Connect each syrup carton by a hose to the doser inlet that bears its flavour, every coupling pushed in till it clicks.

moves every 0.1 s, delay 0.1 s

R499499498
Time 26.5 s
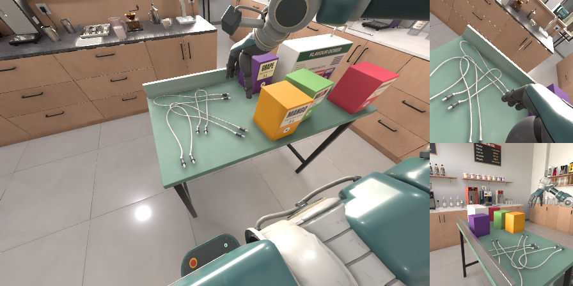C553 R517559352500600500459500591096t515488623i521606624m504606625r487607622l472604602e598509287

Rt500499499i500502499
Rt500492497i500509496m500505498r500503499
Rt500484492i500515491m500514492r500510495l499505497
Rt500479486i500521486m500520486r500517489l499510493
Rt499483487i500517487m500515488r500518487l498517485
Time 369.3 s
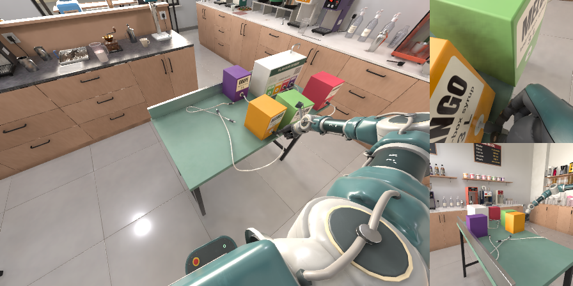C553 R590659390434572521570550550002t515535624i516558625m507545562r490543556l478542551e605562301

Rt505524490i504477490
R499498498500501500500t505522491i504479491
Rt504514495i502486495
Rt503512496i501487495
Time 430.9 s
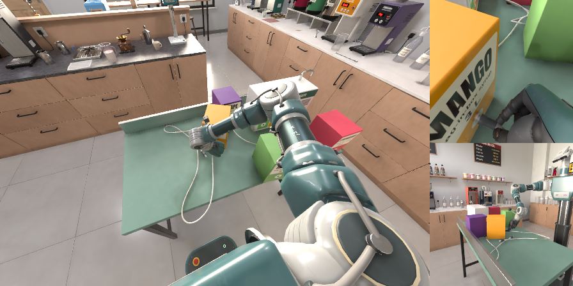C552 R498661368479587545596526494000t513541623i516558626m507545563r490543556l478542551e546566337

hold
R497498514
R496497514
hold
R497497514
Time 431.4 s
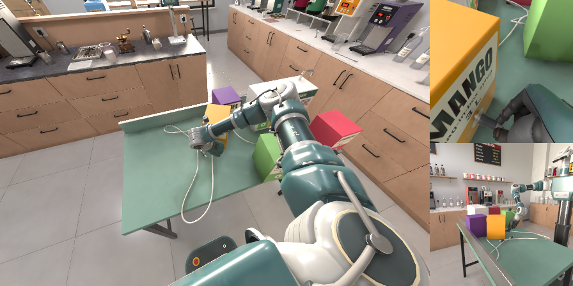C552 R498661368480587545596526494000t513542623i516559626m507545563r490543556l478542551e546566337

hold
hold
hold
R499499503
R500500496
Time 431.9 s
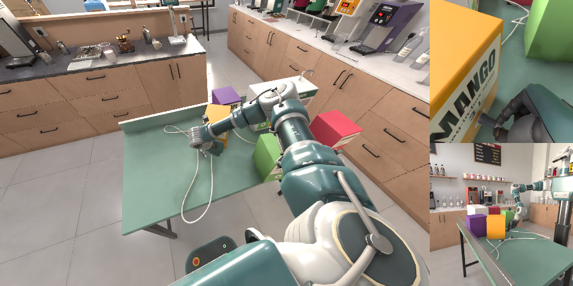C553 R498661368480587545596526494000t514542623i516559626m507545563r490543556l478542551e546566337

R500500495
hold
R500500496
hold
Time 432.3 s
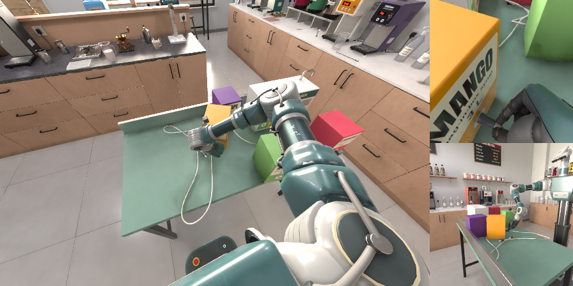C553 R498661366479586547596526495000t515542623i516559626m507545563r490543556l478542551e546566335

hold
hold
R500500498t503526486i506470484m500500502r500499502l500499501
Rt501503497i502491495m500499505r500498505l501499503
Rt500487500i500507499m500497508r500496507l501498507
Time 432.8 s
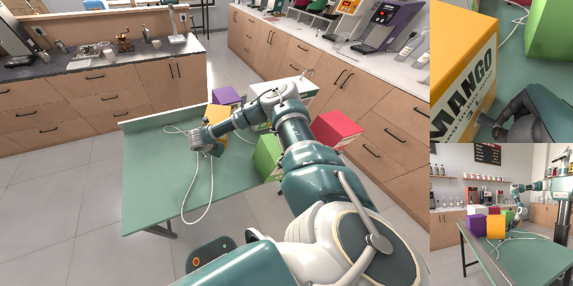C553 R498661366479586547596526495000t515541623i516558626m507545563r490543556l478542551e546566335

Rt500485501i499510500m500499509r500498507l501499505
Rt499485502i499511501r500499505
Rt499492501i499506501r500501503l500500502
Rt500498500i500501500m499500502r500500502
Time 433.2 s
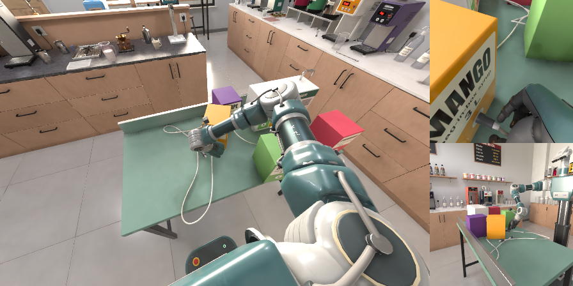C553 R498661366479586547596526495013t515527624i515567625m507543573r490540564l479540557e546566335

R500497498t500501500l500500502
R501494496
R498490494500500499500t500501500l500499501
R493488493501500498500
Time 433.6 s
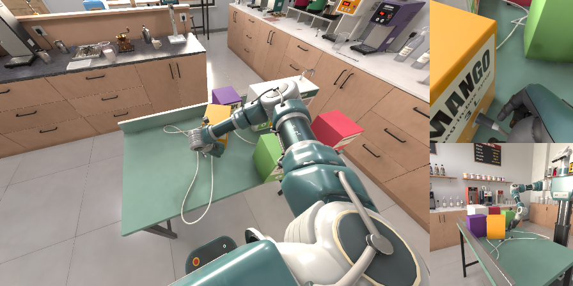C553 R498660365479586547596526495015t515525624i516568625m506543574r490540566l479540559e547565335

R480490495502500496500
R465497500503501494500
R454503506505501492500
R451505513506501490500
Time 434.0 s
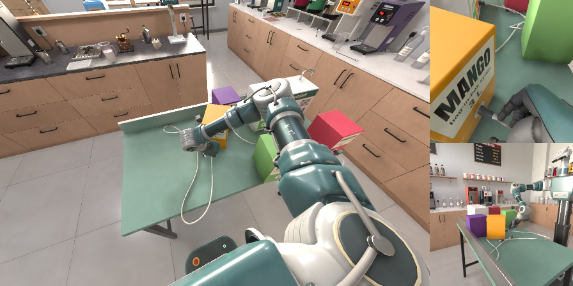C553 R491656365484586549598521495014t515526624i516568625m506543575r490540566l478539559e538565336

R454503519507501489500
R461501524507501489500e444523484
R470499522506500490500e456522482
R480499516504500493500
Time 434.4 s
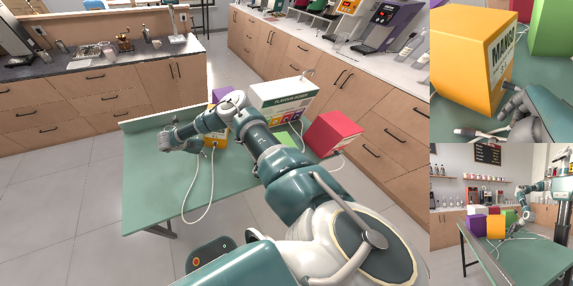C553 R473658372497582556600507495014t515526624i516568625m506543575r490540566l478539559e514573331

R489498509503500496500
R496499503
hold
hold
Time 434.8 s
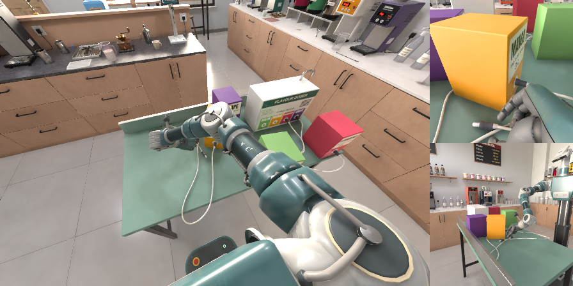C553 R468658377503580560600500495014t515526624i516568625m506543575r490540566l478539559e505578327

R504506508501499501500t500501500i500499500
R507512518t500505499i500495499m500500499
R511519525500499502500t500501500i499499500m500501500
R510522526500499503500t500506499i500495499m500500499r500500499
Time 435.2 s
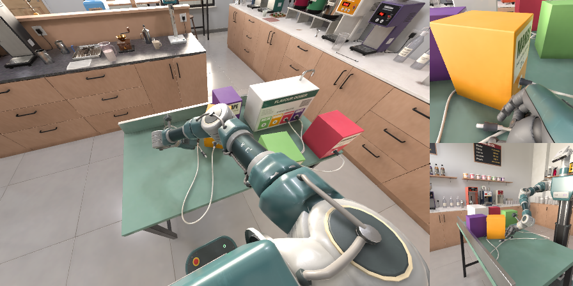C553 R469660381502580560600500496013t515527624i516567625m506543574r490540566l478539559e505579326

R508522518t500498501i500501501m500500501r500501500
R503520507501500501500i500501500r500501500
R501514500r500500501
R500508498t500498500
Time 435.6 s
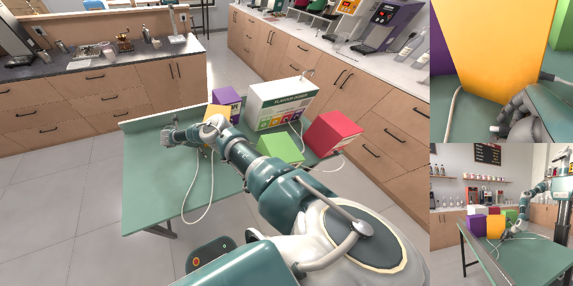C553 R472669389500580560600503496011t515529624i516566625m506543574r490541566l478539559e503587322

hold
hold
Ri499502501
hold
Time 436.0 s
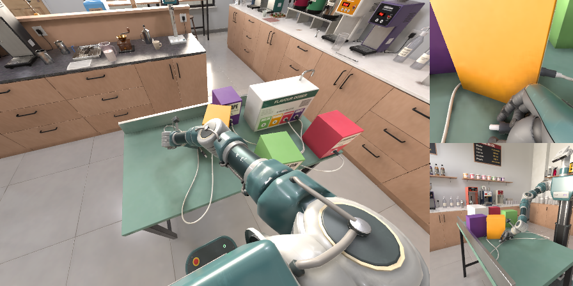C553 R472671390500579561600503496013t515527624i516565625m506543575r490540566l478539559e502588322

R499503498i498502501
R500502493500498500500
R500501488499497501500i499503501
R501501484499496501500i499503501e516497510
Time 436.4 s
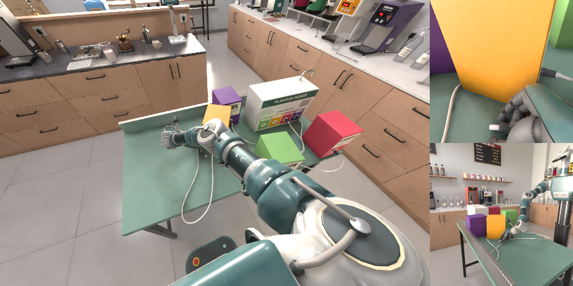C553 R472670390500579561600503497013t515527624i515566625m506543575r490540566l478539559e502588322

R500501484500497501500t500501500i499501500e515501506
R500502488500498500500t500506499i500495499m500500499r500500499
R500503494t501511497i501489497m500500497r500500497l501501498
Rt501515496i502485496
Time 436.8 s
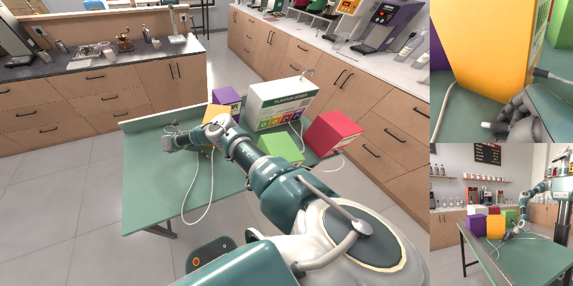C553 R472670385497579561600503501011t515528624i516565625m506543575r490540566l478539559e507587325

R499502497t499497501i499503501m500500501r500500501l500500501
Rt499494502i498506502l500500501
Rt499500500i499499500m500500501r500500501
Rt500509498i500492498m500500498r500500498l500500498
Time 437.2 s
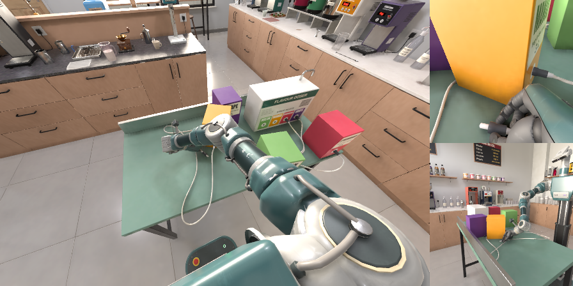C553 R472671385497579561600503502005t516531624i516560625m506543574r490540566l479539559e508587325

Rt501516495i502486495m500500497r500500497
Rm500500497r500500497l501500497
Rm500500497r500500497
Rm500500497r500500497l501501498
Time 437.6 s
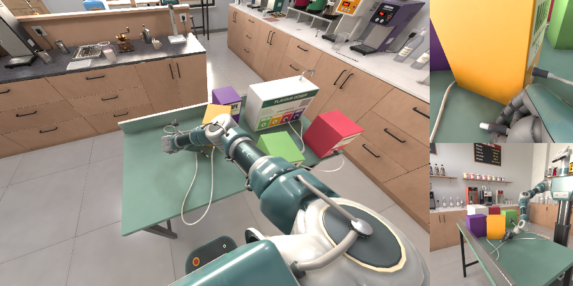C553 R472671385497579561600503502002t516534623i516559624m506543571r490540563l479539557e507587325

Rm500500497r500500497l500500498
Rm500500497r500500497l500500498
hold
R499500497t501516495i502485495m500500497r500501497l500501498
R498496498t501517494i502484494m500500497l500501498
R497490498
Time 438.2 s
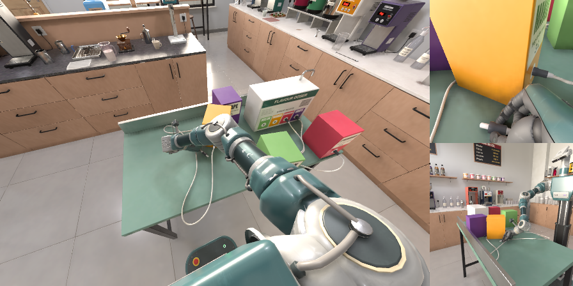C553 R472671385497579561600503502002t516534623i516559624m506543566r490540559l479540553e508587325

R497484496t501514495i502486495m500501498r499501499l500501499
R497484495t501508498i502491498m500501498l500501499
R497487496t500506498i501493498
R498493497m500501499r500501499
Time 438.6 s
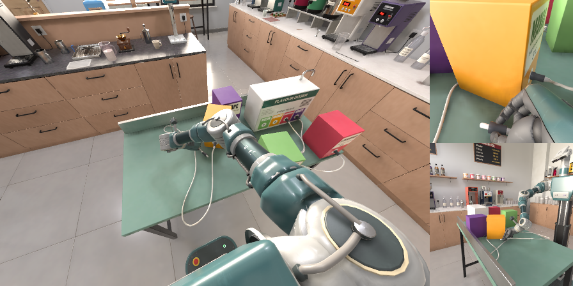C553 R471666383496579561600503502002t515534623i516559625m506544563r490541557l478541552e509583327

hold
Rt501508498r500502499
R500498499
hold
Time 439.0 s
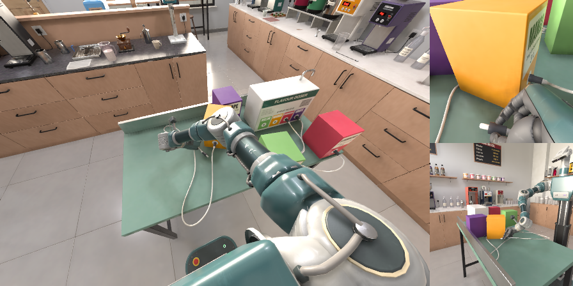C553 R471664383497579561600503502004t515533624i516559625m506545562r490543556l478542551e509582327

R500499499
hold
R500499495500501500500t501512497i502490497
R501496489500503500500t501513496i502489496
R503493479500507500500t501513496i502488496
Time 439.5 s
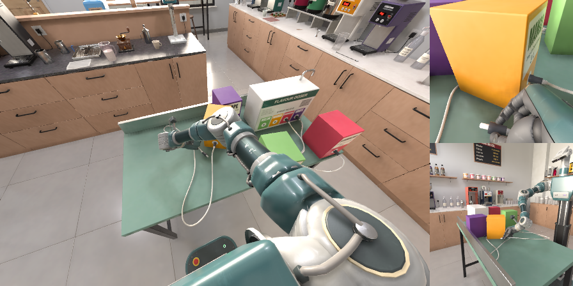C553 R471664383497580561600503501003t515534624i516559625m506545562r490543556l478542551e509582327

R506490468501511500500t501513496i502487496
R507488460501513500500
R508486456501515499500t501516495i502484494
R511486456500515499500t502519493i503481492
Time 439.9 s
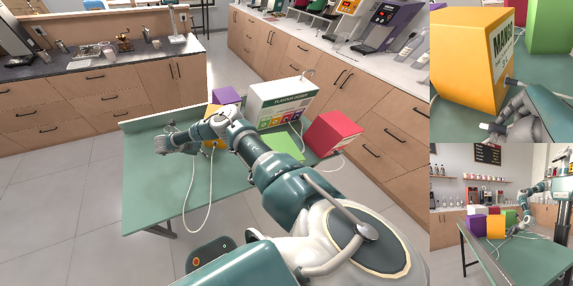C553 R474661371505579561599504488003t515534624i516559625m506545562r490543556l478542551e512581328

R514487459500515500500t502522492i504478491
R522488468501514501500t503525490i505476489
R534490480502513501500t503528488i505474487e527494508
R545492491503512502500t504529487i506472486
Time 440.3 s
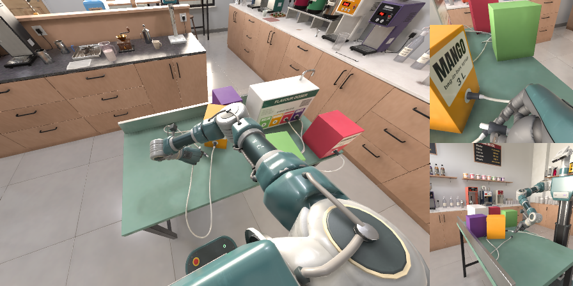C553 R480655355517579560595504468002t515535624i516558625m506545562r490543556l478542551e517580330

R552493499504511503500
R556494503504510503500t503525489i505475488
R557494504504509503500t502517493i503483493
R555494505504509503500t501512496i502488496
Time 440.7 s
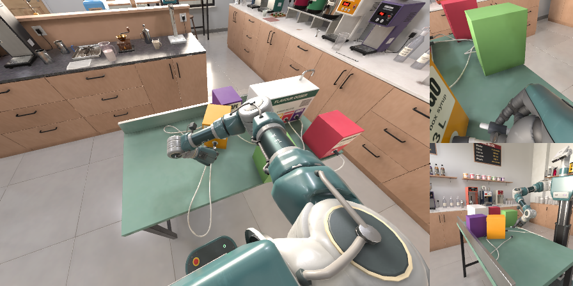C553 R501653354523576560588510454002t515535624i516558625m506545562r490543556l478542551e535576334

R552494508504508504500
R549495516503506504500
R545496525501504505500
R542497534500502506500
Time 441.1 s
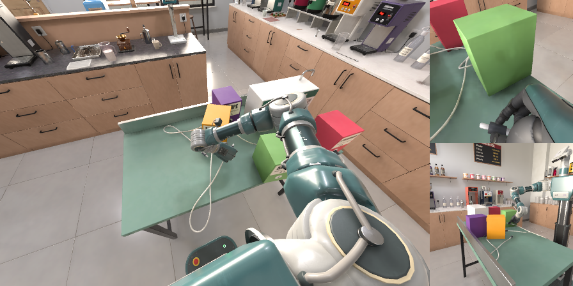C553 R523651359525575562582518446003t515534624i516559625m506545562r490543556l478542551e556572333

R540497540500500508500
R538498542499498508500
R538498542499498508500t502516495i503485494
R539497540499497508500t502519493i503482492e523491490
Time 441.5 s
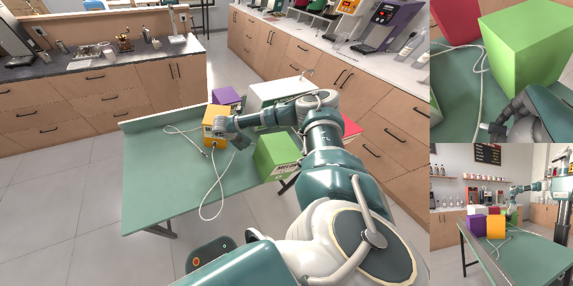C553 R540650375518578561579525445003t515534624i516559625m506545562r490543556l478542551e571567328

R542497536500496507500t503522492i504479491e524491488
R546498529501494506500t503525489i504477489e525494486
R550498522501492505500t504528488i504474487
R554498518501491505500t506528488i499473486
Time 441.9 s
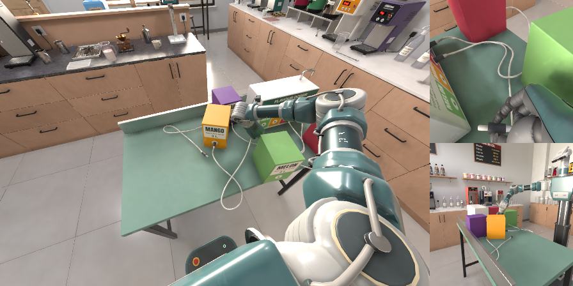C553 R557649390506579561579533449001t514535624i522558625m506545562r490543556l478542551e581564323

R555498516502490505500
R555498515502490505500t507526489i504476489
R554498515502489504500t506529486i505474487
R550500513501488503500
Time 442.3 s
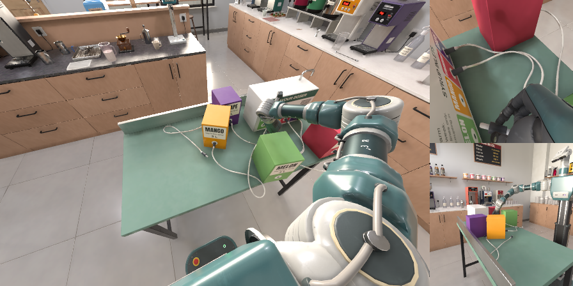C553 R579649398492578562583540461002t515534624i516558625m506545562r490543556l478542551e593563314

R541503510501486502500t505529487
R529506505502483501500
R517510500503480499500
R510513497503478497500
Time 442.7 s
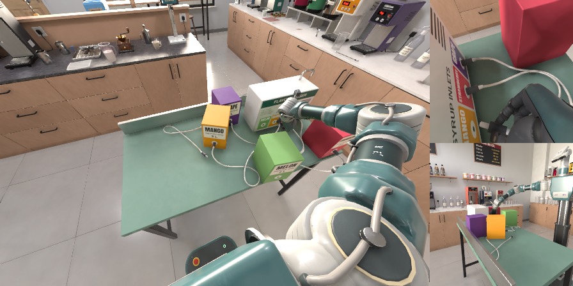C553 R596651403477577560588543478002t515535624i517558625m506545562r490543556l478542551e598563309

R506515495504478497500t504526489i504476489
R505515495504478498500t503523491i503479491
R504514495504478498500t502519493i503483493
R504511496503482498500t501522491i502480491
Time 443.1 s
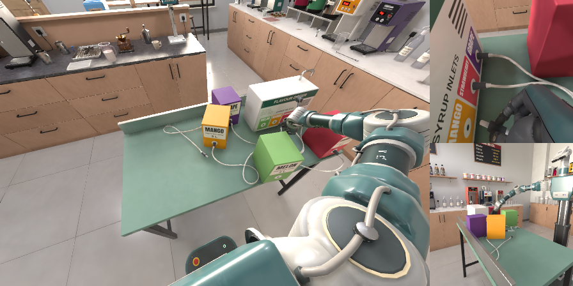C553 R599657402461575554591540509002t517535624i518558625m506545562r490543556l478542551e601564305

R502508496502487499500t501520492i497481492
R500504497502492500500t501517494i499484494
Rt501513496i499488496
Ri502488496
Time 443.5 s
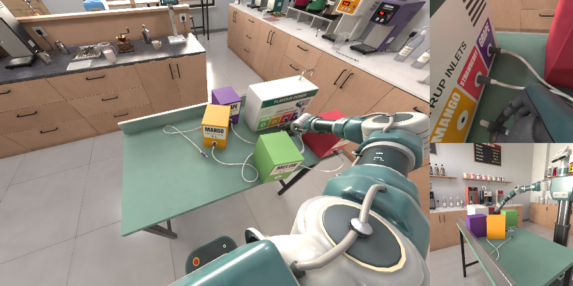C553 R600661402452574547588538529002t517535624i516558625m506545562r490543556l478542551e601566305

hold
Rt500513496
hold
hold
R497499497
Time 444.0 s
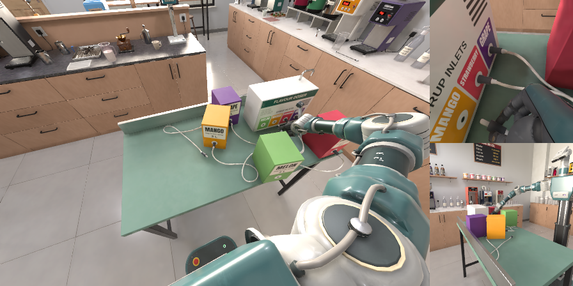C553 R600661401452574547588538530003t518534624i516559625m506545562r490543556l478542551e601566305

hold
Rt499513495
hold
hold
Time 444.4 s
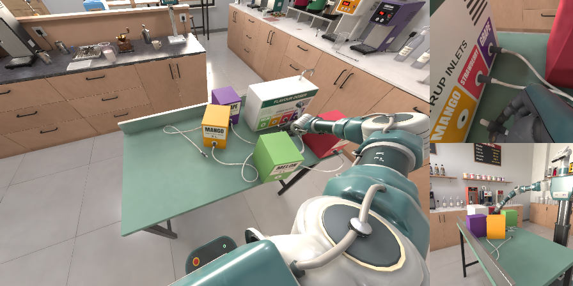C553 R600661401452574548588538530002t517535624i516559625m506545562r490543556l478542551e601566305

hold
hold
Rt498513496
R498499499499499499500
R497499503499496499500e493500509
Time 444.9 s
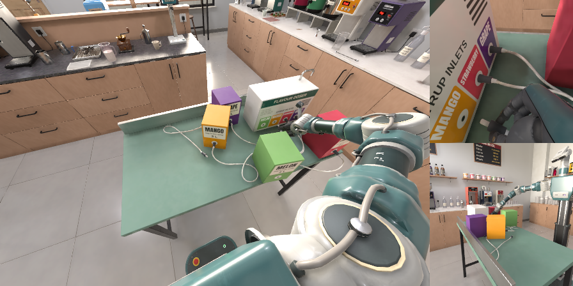C553 R600661401452574547588538530003t517535624i516559625m506545562r490543556l478542551e601566305

R495499508498493500500
R495499510498492499500
R495499508499493499500
Ri502487495
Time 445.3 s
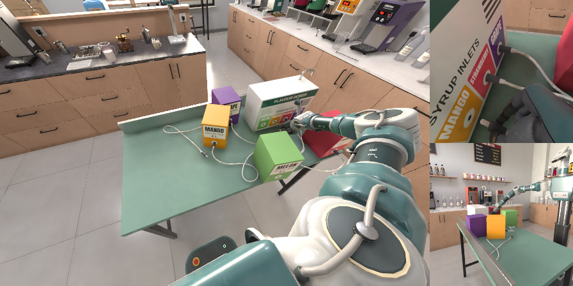C553 R599661405449575542585538535003t516534624i516559625m506545562r490543556l478542551e598566308

R498498499500498500500t498513496
hold
hold
Ri502488496
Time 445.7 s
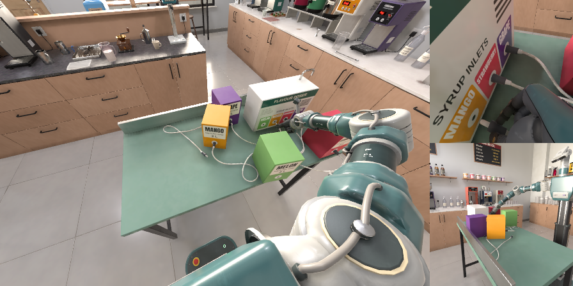C553 R598661406448576539584538539003t516534624i516558625m506545562r490543556l478542551e597567309

R498498499t499514495
R497499503
R495499506
R495499505
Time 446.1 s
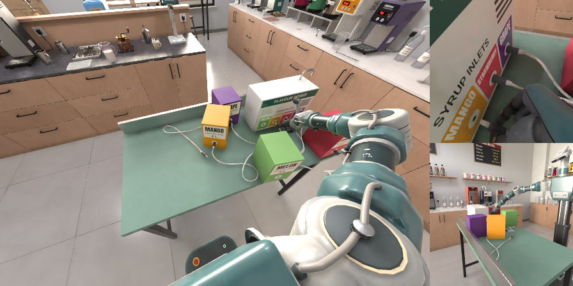C553 R598661407448576539584538539003t516534624i516559625m506545562r490543556l478542551e597568310

R497498502
R497498501t499516494i503485494
R497498501t498513496i502487496
hold
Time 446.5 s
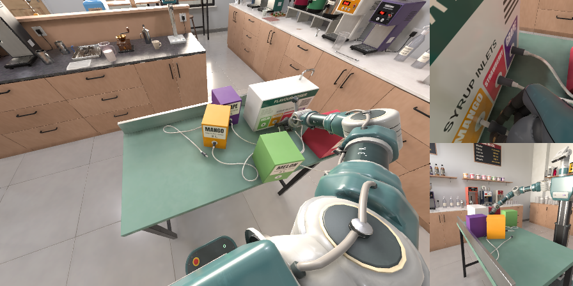C553 R597661409448576539584538539003t516534624i516559625m506545562r490543556l478542551e595569311

Rt499514495i502486495
hold
Rt499518493i503483493
Rt500521492i504480492
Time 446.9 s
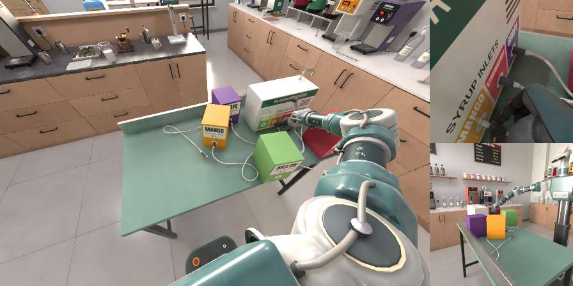C553 R597661410448576539584538539003t515534624i516559625m506545562r490543556l478542551e594569312

Rt500524490i504477490
Rt501526489i504475488
R496497498t501528487i502472485
hold
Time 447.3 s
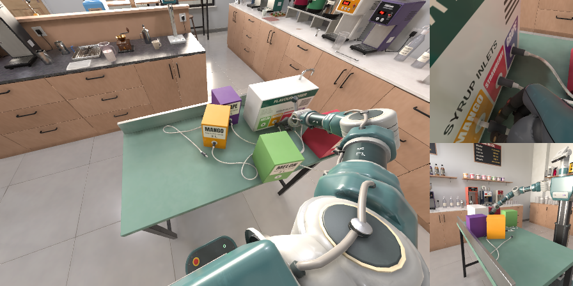C553 R597661410448576539584538538002t515535624i519559625m506545562r490543556l478542551e594569312

R497497497t502528487i504472486
hold
hold
hold
